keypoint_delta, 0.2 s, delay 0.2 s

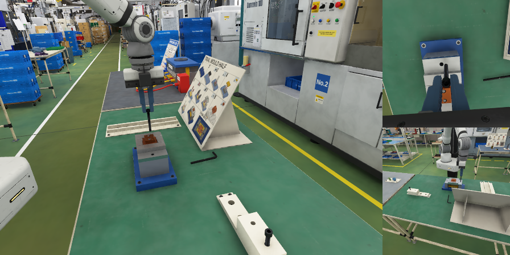R -143 235 694, 0 100 0, 97 0 26, 12. Base. Camera 405, -2 40 91, 100 4 0

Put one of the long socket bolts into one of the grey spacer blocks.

R494503499513500503490500497
